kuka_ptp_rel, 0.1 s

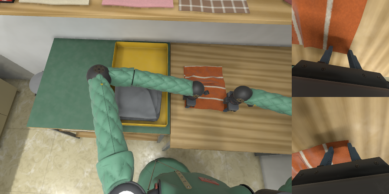R joints 88 64 -111 128 -105 73 -19, 572 -299 21, 0 0 -100, -100 9 0, 45. L joints 82 25 -103 116 76 -79 1, 587 -57 20, 0 0 -100, -100 4 0, 48. Torso joints 643. Base. Camera 208 183 1046, 37 3 -93, 5 -100 -1

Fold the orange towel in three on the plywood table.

R: PTP_REL {A1 -0.08, A2 -0.03, A3 -0.02, A4 -0.02, A5 -0.08, A6 -0.05, A7 0.03}
L: PTP_REL {A1 -0.09, A2 0.00, A3 -0.05, A4 -0.04, A5 -0.10, A6 0.05, A7 -0.01}
